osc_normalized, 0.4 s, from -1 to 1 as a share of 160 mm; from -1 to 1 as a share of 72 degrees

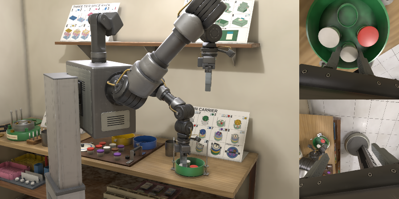R 414 -264 515, 0 0 -100, -64 -77 0, 110. L 516 48 47, 0 -1 -100, -36 -93 0, 41. Camera -431 -1314 715, 47 86 -19, 88 -48 0

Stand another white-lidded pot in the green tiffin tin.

[0.000, 0.000, 0.000, 0.000, 0.000, 0.000, -1.00, 0.000, 0.000, 0.000, 0.000, 0.000, 0.000, -0.02]
